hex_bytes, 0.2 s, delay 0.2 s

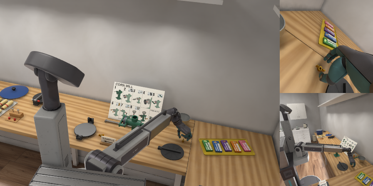R 392 1243 1487, -1 100 0, 95 1 -32, 43, tips 15 19 122, 24 76 123, 7 77 123, -8 32 78, -18 32 70. Base. Camera 1285, 3 51 86, 100 -5 0

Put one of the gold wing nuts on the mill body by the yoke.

80E7F788A8008027F3A4C8008398008007D38008007BD7FA800800800800800800800800800
